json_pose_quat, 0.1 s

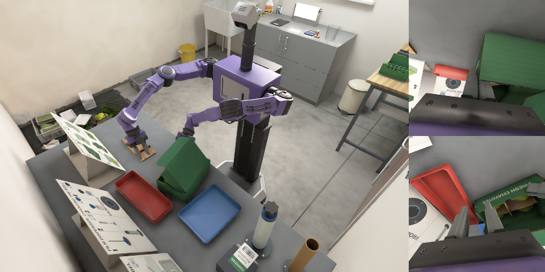R 667 -107 162, 0 36 -93, -100 1 1, 34. L 495 -52 67, 71 21 -67, -29 96 0, 7. Base. Camera 986 694 1066, -48 -53 -70, -73 68 -1
{"right": {"position": [0.667, -0.107, 0.162], "rotation": [0.127, -0.691, 0.699, 0.130], "gripper": 0.034}, "left": {"position": [0.495, -0.052, 0.067], "rotation": [0.402, -0.133, 0.904, 0.057], "gripper": 0.007}, "base": [0.000, 0.000, 0.000]}

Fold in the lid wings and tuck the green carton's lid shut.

{"right": {"position": [0.672, -0.115, 0.153], "rotation": [0.135, -0.654, 0.736, 0.110]}, "left": {"position": [0.484, -0.049, 0.067], "rotation": [0.402, -0.096, 0.910, 0.039], "gripper": 0.000}}
